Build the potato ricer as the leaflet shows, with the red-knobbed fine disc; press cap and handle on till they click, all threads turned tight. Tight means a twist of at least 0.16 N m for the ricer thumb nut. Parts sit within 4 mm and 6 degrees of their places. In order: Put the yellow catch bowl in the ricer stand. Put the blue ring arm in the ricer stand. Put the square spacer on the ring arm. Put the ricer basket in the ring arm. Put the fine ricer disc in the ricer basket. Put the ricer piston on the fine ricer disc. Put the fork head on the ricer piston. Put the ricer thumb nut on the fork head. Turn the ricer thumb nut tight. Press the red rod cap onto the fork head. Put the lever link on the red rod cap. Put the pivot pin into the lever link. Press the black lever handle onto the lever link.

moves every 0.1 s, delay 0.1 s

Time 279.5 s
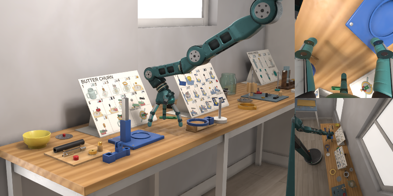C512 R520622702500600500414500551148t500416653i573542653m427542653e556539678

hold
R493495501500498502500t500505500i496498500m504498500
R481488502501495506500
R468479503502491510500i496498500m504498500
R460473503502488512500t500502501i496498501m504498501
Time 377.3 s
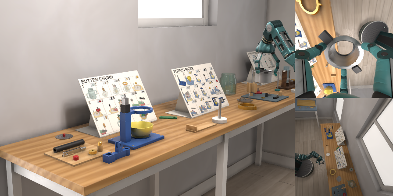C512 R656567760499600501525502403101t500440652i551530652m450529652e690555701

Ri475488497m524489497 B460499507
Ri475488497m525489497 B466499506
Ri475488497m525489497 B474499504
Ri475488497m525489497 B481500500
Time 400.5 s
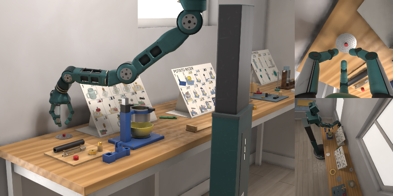C512 R399621688500600500586500448033t500475652i521512652m479512652e479559669

hold
hold
hold
hold
R499510500
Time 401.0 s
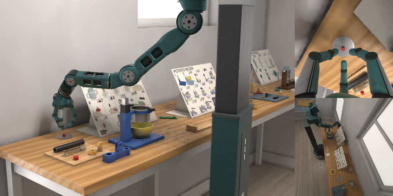C512 R400623689500600500585500448033t500475652i521512652m479512652e480559669

R498520500
R498524501
R498520501501500501500
R499512501
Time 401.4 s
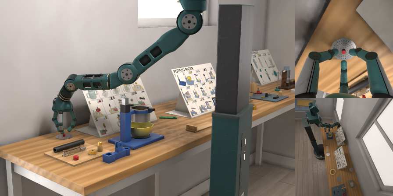C512 R400630689501600500585499448033t500475652i521512652m479512652e477556670

hold
hold
Rt500502500i498499500m502499500
Rt500505500i496498500m504498500
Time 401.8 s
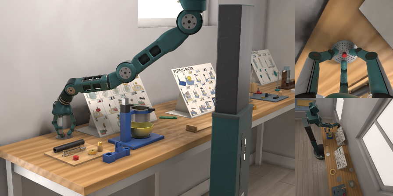C512 R399632690500600501585501448033t500475652i521512652m479512652e477556669

hold
Rt500505500i496498500m504498500
Rt500505500i496498500m504498500
Rt500505500i496498500m504498500
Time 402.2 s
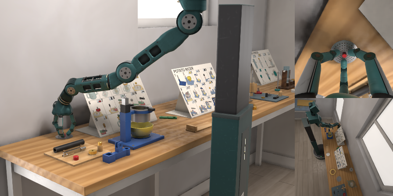C512 R399632690500600501585501448023t500481652i517510652m483510652e477556669

Rt500505500i496498500m504498500
Rt500505500i496498500m504498500
Rt500505500i496498500m504498500
Rt500505500i496498500m504498500
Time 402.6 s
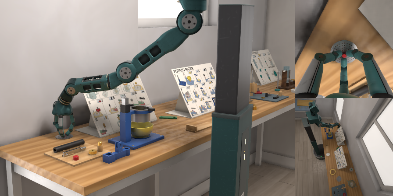C512 R399632690500600501585501448012t500487653i513508653m487507652e477556669

Rt500499500i500500499m504498500
Rt500503498i496498498m503499498
Rt500508496i490494495m508495495
Rt500511495i487492493m511494493
R500500500
R500499500
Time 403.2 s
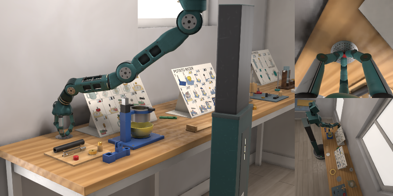C512 R399632690500600501585501448008t500489652i512507652m490506652e477556669

hold
hold
R500498500
R500491500
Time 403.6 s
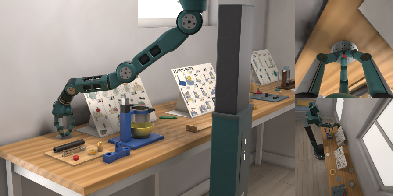C512 R399632690500600501585501448008t500489652i512507652m490506652e477556669

R500483500
R500478500
R500477500m511494493
R501480500t500511494i486491491m513493492
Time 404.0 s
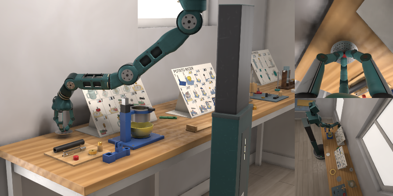C512 R399624690499600501585501448008t500489652i512507652m490506652e479559669

R501484500t500512493i484490490m514492491
R500491500t500513493i483490490m515492491
hold
Rt500512494
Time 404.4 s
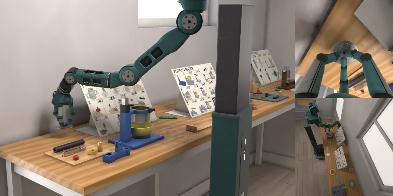C512 R399620690500600501585501448007t500489652i512507652m490506652e480559669

hold
R500497500
R500487499500499500500
R500474498500498500500
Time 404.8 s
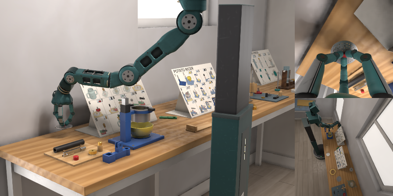C512 R399618689500600501586501448007t500489652i512507652m490506652e480559669

R500461494500497500500
R500454489500496500500
R499452482499495500500
R499454476499495499500
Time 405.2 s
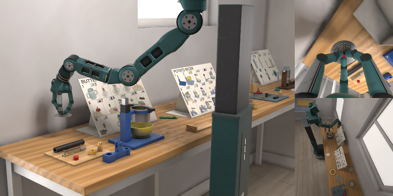C512 R399600685499600500588501453007t500489652i512507652m490506652e479558667

R498458469500494499500
R498463464500494499500
R498467459500494500500
R498472456500494500500
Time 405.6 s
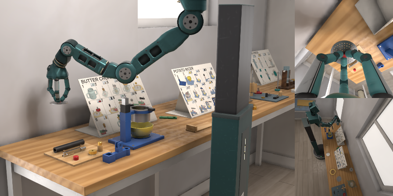C512 R399584671499600500592501461007t500489652i512507652m490506652e475555661

R498477453500494499500
R498482451500494499500
R498487451500493500500
R498491454499492500500
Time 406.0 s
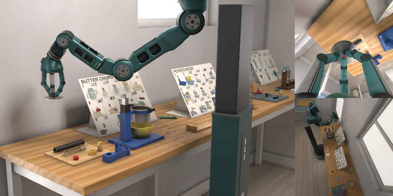C512 R398576650500600501595501470007t500489652i512507652m490506652e473551651

R498494464499491500500
R499497475500492500500
R500499488500495500500
hold
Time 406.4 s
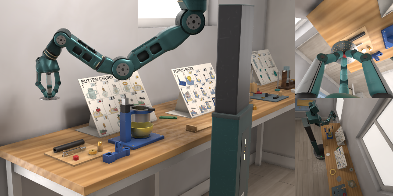C512 R397575639500600501598500480007t500489652i512507652m490506652e472549645

hold
hold
hold
B499500498
B494500490
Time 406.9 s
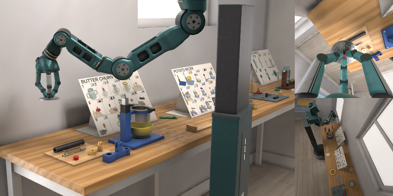C512 R397575639500600500598500480007t500489652i512507652m490506652e472549646

B487500479
B480501467
R503497500 B474501458
R503497501i484489489 B468501449
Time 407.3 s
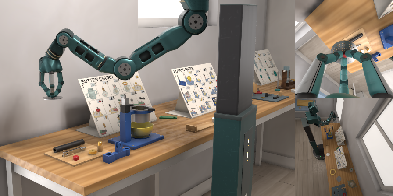C512 R402575648500600500596500473007t500489652i512507652m490506652e479549650

B463502442
R500500500i484489490 B459502433
R500500500i484489490 B456503427
B453503422
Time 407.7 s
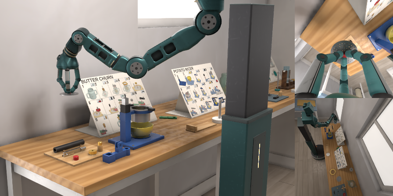C512 R418575668500600500590500456007t500489652i512507652m490506652e494549656

Ri484489490 B452504419
R501499499i484489490 B451504419
Ri484489490 B451504420
Ri484489490m515492492 B452504423
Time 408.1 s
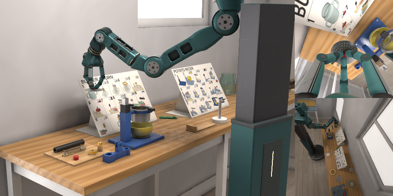C512 R444575690500600500577500436007t500489652i512507652m490506652e515549660

Ri484489490m515492492 B454503426
Ri484489489m515492491 B458503431
Ri484489490m515492491 B462503437
Ri484489490m515492491 B467502445
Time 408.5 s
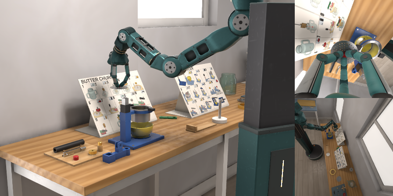C512 R471575703500600500561501421007t500489652i512507652m490506652e534549659

Ri484489490m515492491 B472502456
R498500500i484489490m515492491 B478501465
Ri484489490m515492491 B484501475
R498500500i484489490m515492491 B492501486
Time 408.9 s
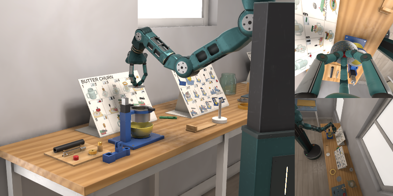C512 R488575708500600500551501414007t500489652i512507652m490506652e543549656

R498501500i484489490m515492491
Ri484489490m515492491
Ri484489490m515492491
Ri484489490m515492491
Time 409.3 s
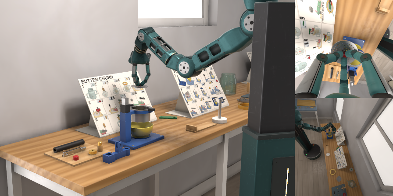C512 R489575708500600500550500413007t500489652i512507652m490506652e543549656

Ri484489490m515492491
Ri484489490m515492491
Rt501512494i484489490m515492491
Rt501512494i484489490m515492491
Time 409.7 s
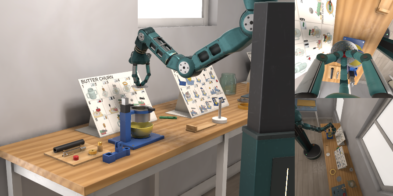C512 R489575708500600500550500413007t500489652i512507652m490506652e543549656

Rt501512494i484489490m515492491
Rt501512494i484488490m515492491
R501500498t501512494i484488490m515492491 B500500500
R501505490500498500500t501512494i484488490m515492491
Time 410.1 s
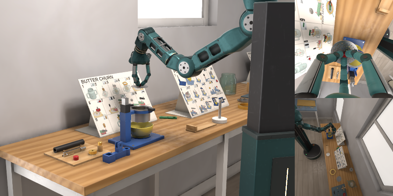C512 R489575708500600500550500413007t500489652i512507652m490506652e544549656

R501512479500496500500t501512494i484488489m515492491
R501520468500495500500t501512494i484488489m515492491
R501524460500494500500t501512494i484488489m515492491
R502525457500493500500i484488489
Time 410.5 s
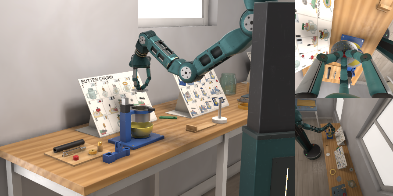C512 R490581698500600500554501416007t500489652i512507652m490506652e547558648

R502524458500493499500i484488489
R502520467499494499500t501512493i484488489
R501514477499496500500t501512493i484488489
R500507488t501512494i484488490m515492491
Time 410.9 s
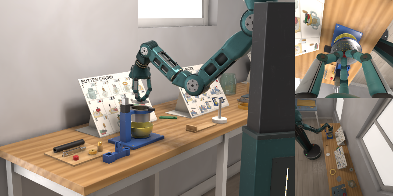C512 R490590683500600500562500421007t500489652i512507652m490506652e551566640

R500503496t501512494i484488489m515492491
Rt501512494i484488489m515492491
Rt501512494i484488490m515492491
Rt501512494i484488490m515492491
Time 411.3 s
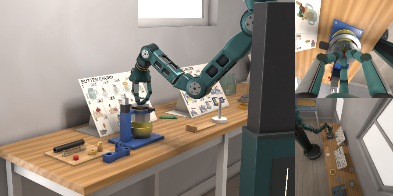C512 R490592681500600500563500422007t500489652i512507652m490506652e551567639

R501499500t501512494i484488490m515492491
R501500500t501512494i484488489m515492491
R501505499t501512494i484488489m515492491
R500509499t501512494i484488489m515492491
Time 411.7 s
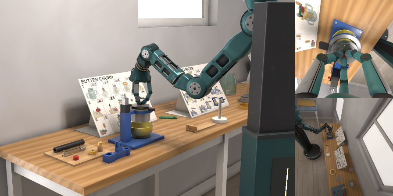C512 R490592681500600500562500422007t500489652i512507652m490506652e552567639

R500510500t501512494i484488489m515492491
R500508500t501512494i484488489m515492491
R500509500t501512494i484488489m515492491
R500510500t501512494i484488489m515492491
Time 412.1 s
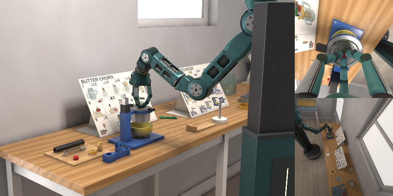C512 R490597681500600500562500422007t500489652i512507652m490506652e553569638

R500512500t501512493i484488489
R500513500t501512493i484488489
R500512500t501512494i484488489m515492491
R500509499t501512494i484488489m515492491
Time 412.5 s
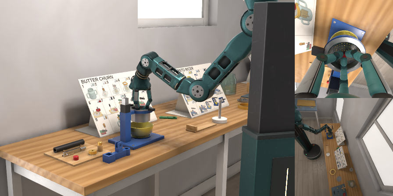C512 R490602681500600500562500422007t500489652i512507652m490506652e554570637

R500505500t501512494i484488489m515492491
Rt501512494i484488489m515492491
Rt501512494i484488489m515492491
Rt501512494i484488489m515492491
Rt501510495i487490492m512494493
R500498499t500504498i495496497m505498497
R500497499t500499500i501500500m499500500
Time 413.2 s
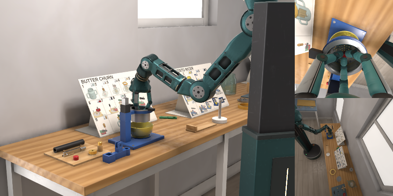C512 R490603681500600500562500422007t500489652i512507652m490506652e555570637

R500496500t500499500
R500496500t500498500i501501500m499501500
Rt500498500i501501500m498501500
Rt500495500i504502500m496502500
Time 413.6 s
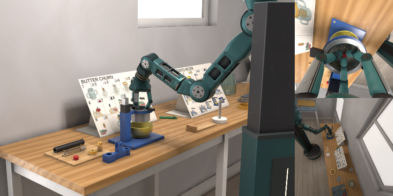C512 R490602680500600500562500422011t500487652i513508653m489507652e554570637

Rt500495500i503502500m496502500
Rm496502501
Ri502501500m495503501
Rm495503501
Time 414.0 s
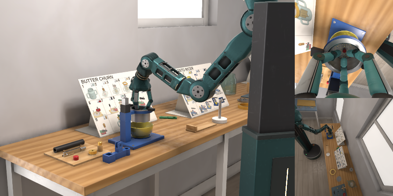C512 R490602681500600500562500422017t500481653i515508652m487508652e554570637

R500499499m494503501
R500488499i503502501
R501475500t500498500i505503501m492504502
R505465503500501500500t500492500i508505500m490506501
R512463508500503499500t500488500i510506500m491505500
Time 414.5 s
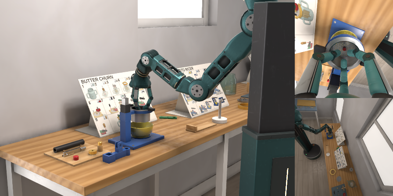C512 R491595681500600500562500422025t500480653i518510653m481511653e552568639

R524470518500507499500
R536482526500511500500
R544491531499513500500
R545494531499512500500
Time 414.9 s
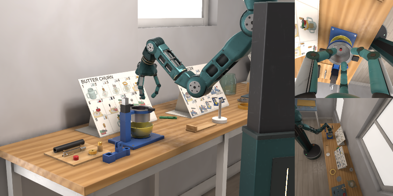C512 R502584689500600500553500415045t500469653i527515653m473516652e555567645

R545495531500511499500
R544496531500511499500
R544498531500511499500
R544499532500511499500
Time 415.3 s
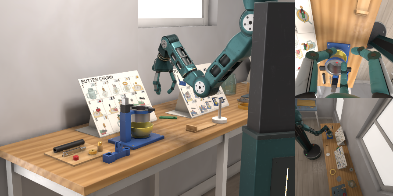C512 R521582702500600499538500407046t500469653i527516653m473516653e563568651

R545500532500511499500
R545500531501511500500
R544501531501510500500
R544503531500510500500
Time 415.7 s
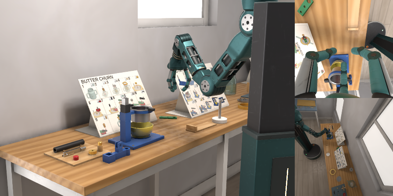C512 R540582715500600500523500403046t500469653i527516653m473516653e571568658

R544504531500510499500
R544505531500510499500
R544507531501510500500
R544509530501510500500
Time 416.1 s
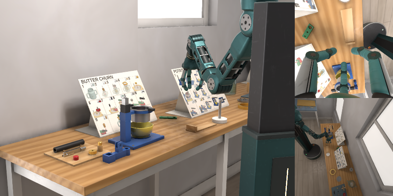C512 R558584729500600499508499400046t500469653i527516653m473516653e580567664

R544510530501511500500
R543510530500511499500
R543513530500511499500
R542515530501511500500
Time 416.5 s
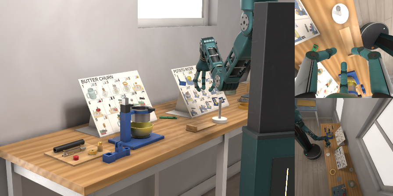C512 R577589741500600499492499400046t500469653i527516653m473516653e588564670

R540518528501511500500
R538518526501511500500
R531517521501509499500
R521513515501507499500
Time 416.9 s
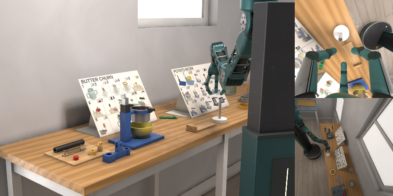C512 R593596753500600499477499403046t500469653i527516653m473516653e595559675

R510507508
R503502503501502500500
hold
hold
